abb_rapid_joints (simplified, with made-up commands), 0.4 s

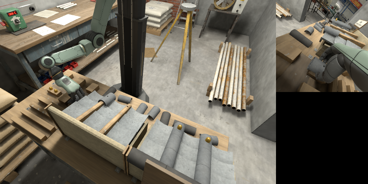R joints 5 24 70 37 -99 -96, 591 76 70, 1 0 -100, -11 99 0, 46, tips 20 23 149, 30 88 150, 8 88 150, -13 49 72. Torso joints 715. Base. Camera 905 739 788, -59 -37 -72, -56 83 3
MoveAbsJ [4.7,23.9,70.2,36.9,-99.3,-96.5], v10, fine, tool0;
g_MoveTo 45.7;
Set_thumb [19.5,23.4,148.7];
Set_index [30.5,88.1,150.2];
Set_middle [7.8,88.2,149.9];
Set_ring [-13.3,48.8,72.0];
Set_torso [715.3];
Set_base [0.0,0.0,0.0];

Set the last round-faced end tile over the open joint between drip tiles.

MoveAbsJ [3.4,18.9,90.5,39.3,-107.8,-87.8], v300, fine, tool0;
g_MoveTo 30.9;
Set_thumb [20.6,42.7,145.6];
Set_index [29.6,78.4,148.7];
Set_middle [7.4,78.5,147.5];
Set_ring [-13.3,50.3,68.0];
